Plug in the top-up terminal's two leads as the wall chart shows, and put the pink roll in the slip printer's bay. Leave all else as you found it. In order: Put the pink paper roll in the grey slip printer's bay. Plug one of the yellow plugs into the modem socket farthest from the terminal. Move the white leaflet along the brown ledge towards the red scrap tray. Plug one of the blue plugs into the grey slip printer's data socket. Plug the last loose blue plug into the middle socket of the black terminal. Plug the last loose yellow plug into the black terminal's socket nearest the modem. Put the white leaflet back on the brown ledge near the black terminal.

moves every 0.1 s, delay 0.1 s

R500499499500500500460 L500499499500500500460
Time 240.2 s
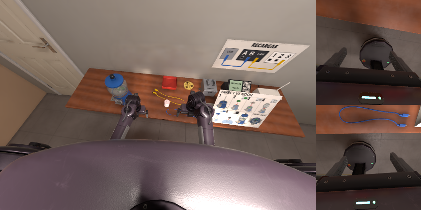C561 R543666320500600500600500494110e545621232 L460681326500600500600500494110e438621238

R501497500503498496460 L499496495504501499460
R503494501507496490460 L498491488510501497460
R504489501514491488500 L497484478517502496500
R503485502520485491460 L498477472523504494500
R499484502522484501460 L498472472527506492460
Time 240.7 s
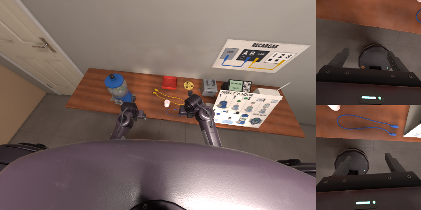C561 R544662321513598516599486504079e559620228 L459676319505598519600496491092e436619224

R495485503522484512463 L497468476530507492460e518460424
R493485505521486520500 L497464489531508492464e513463443
R493486505519489524500e465499466 L499461506530511491500e501477470
R493489503516492522500e475498479 L502468527521512490500
R494491502512495519500 L506479547509512491500
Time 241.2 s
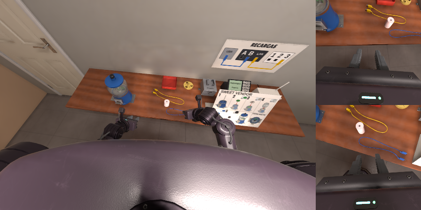C561 R541654325478582553596509526034e563616213 L458657316527572564595491471034e440603194

R497495502507497513500 L508489558500510494500
L507496557494507496500
R501500501501500501500 L506499546493504498500
L504499534494503499500
L502498518496502499500
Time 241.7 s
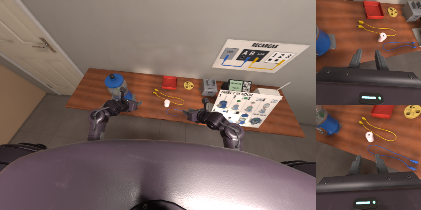C561 R540653324464573559593521531034e561615207 L462653342542571556589481458034e432619224

L500498505
hold
hold
hold
R500502500 L500502500
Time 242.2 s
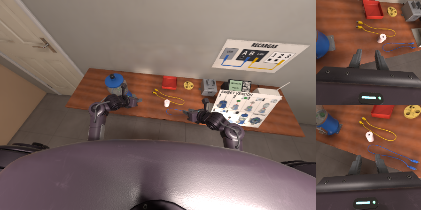C561 R540652324464572559593521531034e561615208 L462652346543572554588479458034e431620234

R500507499e500508502 L500507500e503508502
R500514498e500517501 L500515499e503517502
R500521498e500522501 L500521498e501521501
R500525499e500521501 L500525499e500521500
R499524499e500521501 L500524499e500520500
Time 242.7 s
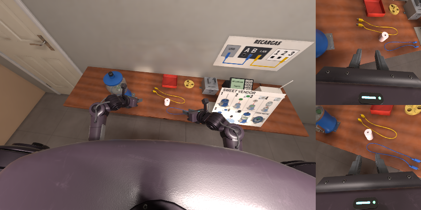C561 R541653324464573559593521531034e561614208 L462653346543573554588479458034e432619233

R499522499e500521501 L500521499e500520501
R500521499e500521501 L500520499e500521501
R500520499e500521502 L500520499e500521501
R500519499e500521502 L500519499e500521502
R500519499e500521502 L500519499e500521501
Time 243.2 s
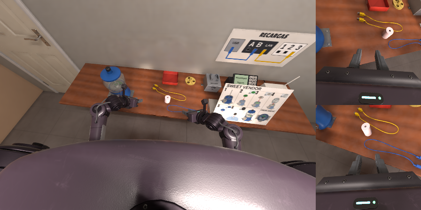C561 R540654324464573559593521531034e560614207 L463654346543573554588479458034e432619233

R500518499e501521502 L499518499e500521502
R500513499e501521503 L500513499e501520503
L500505499e501511503
hold
R500500499
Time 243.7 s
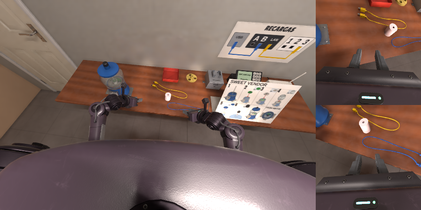C561 R540652324464572559593521531034e561615207 L462652346543572554588479458034e432620233

hold
hold
R493507512503498499540 L500486500503499499500
R486514527507495499540 L500471501506498497500
R480520538511493499540 L500459501508498496500
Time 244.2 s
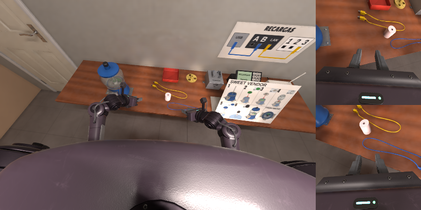C561 R538655328463571560592519534034e560616209 L463648347543570557589480458034e432620233

R476525546514492498540 L501451502510498495500
R475526549515492497540 L501447502511498494500
R476525548515492497534 L500447501512498494500
R479521540513493498500 L501446501512498494500e507501502
R484516530509495498500 L501448501511497495500e508501505
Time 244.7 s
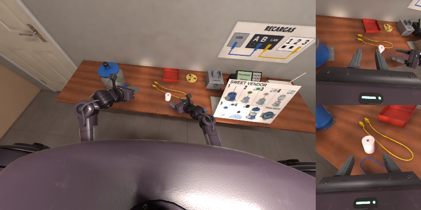C561 R525669353455556570586505551078e559620227 L463621347546553571588479458034e434620231

R492508516505498499500 L500456501509498496500e505502507
L500466500508498496500e502501506
L500481499e501501503
L500494498e500500502
Le500499501
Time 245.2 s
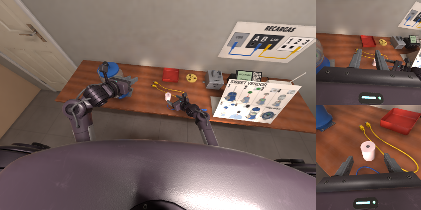C561 R522672359454552572584500554078e558621235 L463603348547540579588479458034e436621233

R500500500
R499501501
R496508505
R493515510 L500499499
R489519515501499500500
